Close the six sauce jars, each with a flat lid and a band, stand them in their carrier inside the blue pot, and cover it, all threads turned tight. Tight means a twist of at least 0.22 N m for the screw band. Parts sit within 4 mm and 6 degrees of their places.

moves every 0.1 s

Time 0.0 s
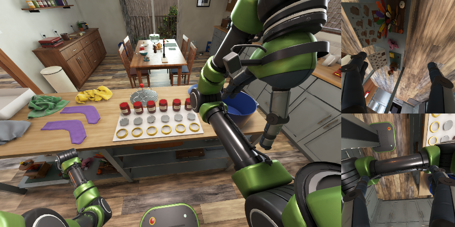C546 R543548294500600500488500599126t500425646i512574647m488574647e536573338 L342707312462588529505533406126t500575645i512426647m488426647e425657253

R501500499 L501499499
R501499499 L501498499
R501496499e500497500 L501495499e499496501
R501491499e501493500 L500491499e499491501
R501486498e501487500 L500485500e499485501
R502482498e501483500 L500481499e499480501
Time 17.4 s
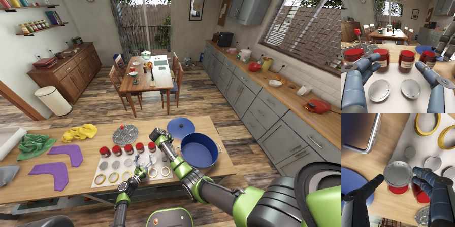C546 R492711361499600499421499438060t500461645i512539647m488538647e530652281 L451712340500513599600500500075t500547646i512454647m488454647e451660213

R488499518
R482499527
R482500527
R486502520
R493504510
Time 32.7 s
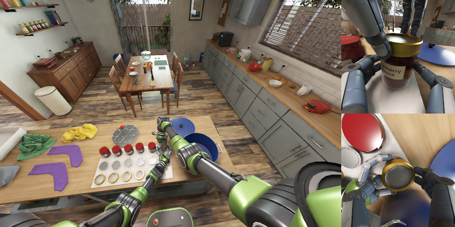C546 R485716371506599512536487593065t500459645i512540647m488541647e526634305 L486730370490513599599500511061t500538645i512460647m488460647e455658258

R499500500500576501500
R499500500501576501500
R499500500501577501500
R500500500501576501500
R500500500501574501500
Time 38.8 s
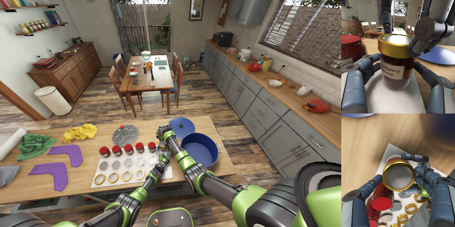C546 R485716372508599490563488424069t500458645i512543647m488544647e533649288 L486730369490513599600500510066t500541645i512457647m488457647e454658258

R500487499501493501500t500496500i500503500m500504500 L500497489501500501500t500503500i500496500m500496500
R500482499503484502500i500503500 L501495478501502501500t500507500i500495500m500495500
R498479503504472504500t500497500i500502500m500501500 L502493461501505500500t500505501i500498500m500498500
R495478507504461505500t500498500i500501500m500499500 L498490447500507500500
R493481512503449505500 L482485446500507500500
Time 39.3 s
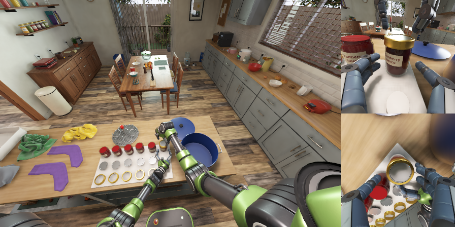C546 R484710373506600496581493442076t500454645i512546647m488547647e534650287 L486728359494513599600500506076t500547645i512453647m488454647e450661244

R493485514502439506500 L463480453500506500500
R494490511501433505500 L444478468
R497495507500431505500 L435478479501502500500
R499497503500430503500 L432478486
R500498501500430502500 L436480488
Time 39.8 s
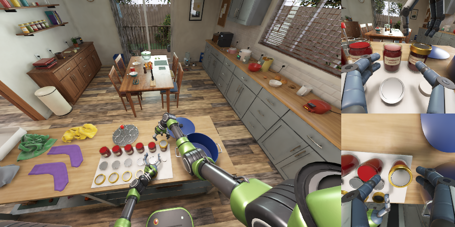C546 R482706377502600501592498538076t500453645i512546647m488546647e532639303 L463719345500513599600500500076t500547646i512454647m488454647e445661221

R500498499501430500500 L447483490500500501500
R500498498502430499500 L460487492
R499498497505430497500 L476492495
R500497496508430497500 L488496497
R500498496509430498500
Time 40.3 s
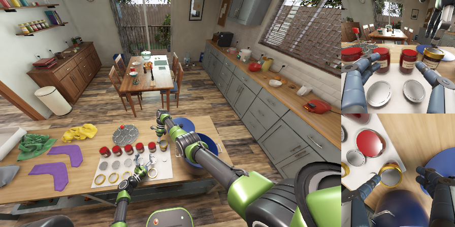C546 R482706377500600509518491598076t500453645i512546647m488546647e522622316 L450715343500513599600500500076t500547646i512454647m488454647e450660217

R501498496507430499500
R501498497505430500500
R502498496502430499500 L501499499
R503500489497430497500
R504501481494432493500
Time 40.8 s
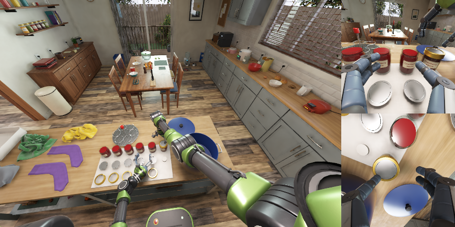C546 R482706376491599509428488568076t500453645i512546647m488546647e517623312 L450715343500513599600501500076t500547646i512454647m488454647e450660217

R505502473495441494500
R506502469498452497500
R507502466500460501500
R509503463501461502500
R509511454501454498500
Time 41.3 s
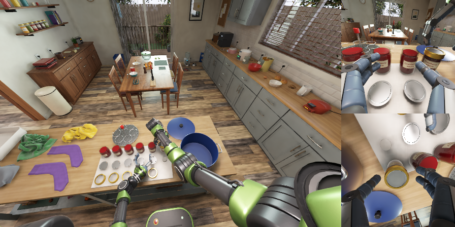C546 R484707365491600501401491514076t500453645i512546647m488546647e521640296 L450715343500513599600501500076t500547646i512454647m488454647e450660217

R510521447502447493500
R508535451502446492500
R507544463502453494500
R505543477501464497500
R503536487501475499500
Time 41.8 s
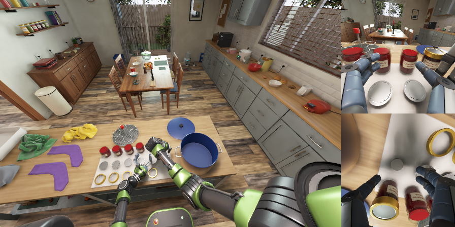C546 R487722348499600499416499445076t500453645i512546647m488546647e530654276 L450715343500513599600501500076t500547646i512454647m488454647e450661218

R502522493500486500500
hold
hold
hold
R500499499
hold
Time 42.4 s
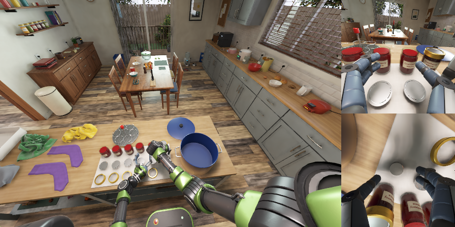C546 R488726347499600499421499438076t500453645i512546647m488546647e532655273 L450715343500513599600501500076t500547646i512454647m488454647e450660218

B500505500
B501517500
B502531500
B502542501
B502546501
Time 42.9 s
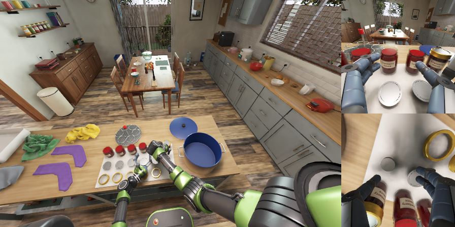C546 R485726346498600499421498439076t500453645i512546647m488546647e525655273 L448715343499513599600501500076t500547646i512454647m488454647e444661217

B501542501
B501530500
hold
hold
hold
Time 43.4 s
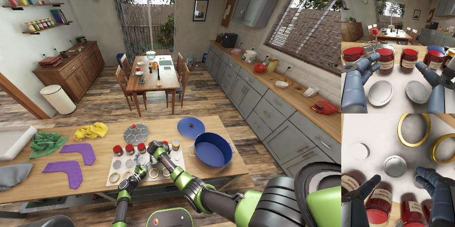C546 R490726347500600499421499439076t500453645i512546647m488546647e536655273 L453715344500513599600500500076t500547646i512454647m488454647e453660218

hold
hold
hold
hold
hold
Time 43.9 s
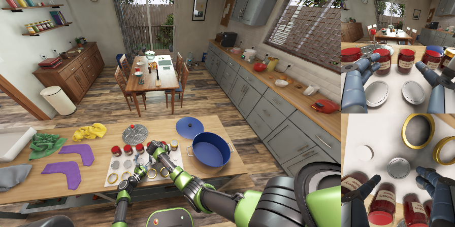C546 R487726347499600499421499439076t500453645i512546647m488546647e531655273 L450715343500513599600501500076t500547646i512454647m488454647e450660217

hold
hold
hold
hold
hold
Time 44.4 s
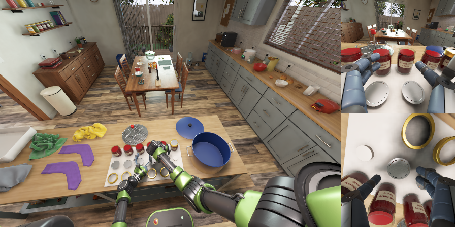C546 R487726347499600499421499439076t500453645i512546647m488546647e531655273 L449715343500513599600501500076t500547646i512454647m488454647e449660217

R501509499
R503519499
R505526499
R504525499501499500500
R503517499
